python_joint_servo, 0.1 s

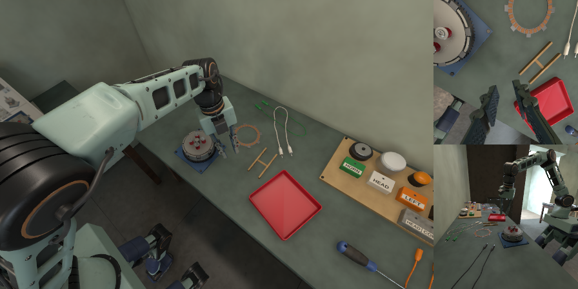R joints 21 31 36 91 -34 69 -35, 556 -31 134, 2 -24 -97, 86 -49 14, 29. Torso joints 301. Base. Camera 316 -253 689, 35 41 -84, 66 -75 -9
arm.servo_j([0.371, 0.549, 0.620, 1.580, -0.602, 1.196, -0.609])
arm.gripper.move(0.029)
torso.move(0.301)
base.move(0.000, 0.000, 0.000)

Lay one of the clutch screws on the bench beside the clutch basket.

arm.servo_j([0.317, 0.571, 0.651, 1.542, -0.510, 1.207, -0.484])
